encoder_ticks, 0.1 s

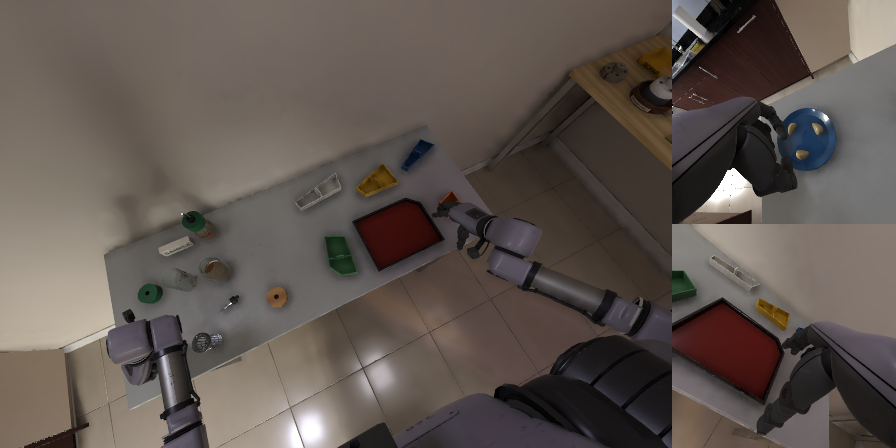R joints -45 57 117 12 -32 46, 315 -443 147, 0 0 -100, 100 0 0, 96, tips 15 -12 123, 26 105 124, 5 106 125, -16 106 122, -40 102 103. L joints 0 15 84 -9 -95 107, 360 454 54, 2 -18 -98, 32 -93 18, 13, tips 15 -26 108, 23 -66 110, 5 -43 75, -11 -40 66, -27 -38 59. Torso joints 668. Base. Camera 211 -24 895, 33 -15 -93, -43 -90 0
1534,2692,3383,2188,1681,2570,96,15,-12,123,26,105,124,5,106,125,-16,106,122,-40,102,103,2050,2223,3005,1943,970,3262,13,15,-26,108,23,-66,110,5,-43,75,-11,-40,66,-27,-38,59,668,0,0,2048

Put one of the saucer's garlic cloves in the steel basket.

1534,2692,3383,2188,1680,2570,96,15,-12,123,26,105,124,5,106,125,-16,106,122,-40,102,103,2046,2222,2991,1940,1002,3229,13,16,-26,108,23,-67,110,5,-43,75,-11,-40,67,-27,-38,59,668,0,0,2048
